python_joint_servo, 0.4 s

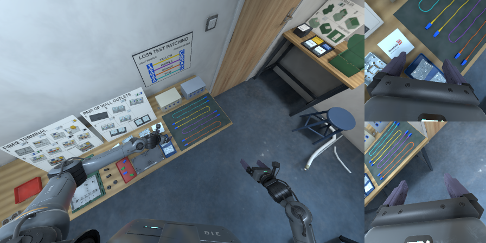R joints -48 24 24 119 -34 -23 -137, 291 -393 221, 63 12 -77, 3 -99 -14, 94. L joints 24 38 -73 84 -12 -32 -113, 449 155 89, 45 -24 -86, -38 -92 6, 94. Torso joints 687. Base. Camera 216 4 994, 36 3 -93, 8 -100 0
right.servo_j([-0.842, 0.413, 0.410, 2.068, -0.596, -0.410, -2.391])
right.gripper.move(0.094)
left.servo_j([0.423, 0.668, -1.273, 1.473, -0.209, -0.567, -1.969])
left.gripper.move(0.094)
torso.move(0.687)
base.move(0.000, 0.000, 0.000)

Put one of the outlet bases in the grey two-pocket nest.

right.servo_j([-0.840, 0.412, 0.408, 2.064, -0.594, -0.408, -2.395])
left.servo_j([0.441, 0.643, -1.446, 1.347, 0.231, -0.911, -1.579])
torso.move(0.688)
